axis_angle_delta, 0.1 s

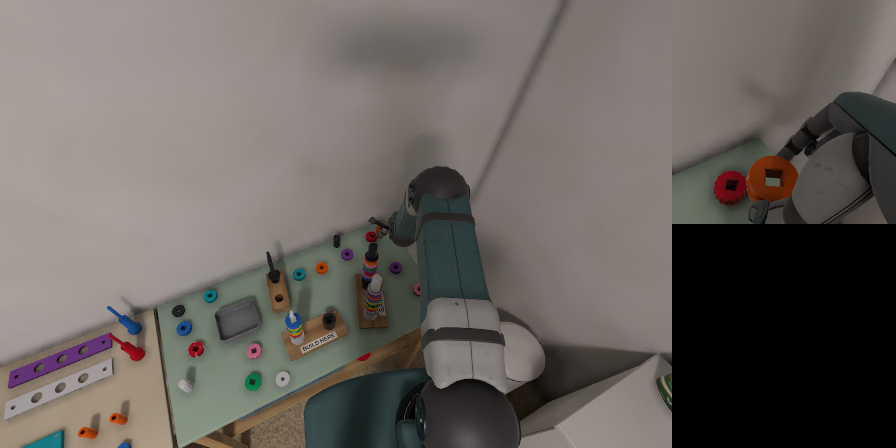R 700 -87 137, 29 33 -90, 76 -65 0, 26, tips 15 18 124, 15 74 125, 7 44 65. Base. Camera 16 164 1055, 62 -8 -78, -12 -99 0

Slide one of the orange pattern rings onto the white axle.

position: -0.5 3.4 4.4; rotation: 0.02 0.10 0.99 2.8; gripper: 1.1; thumb: 0.1 1.1 -0.2; index: 0.1 -1.0 -0.2; middle: 0.0 0.0 -0.2
base: 0.0 0.0 0.0
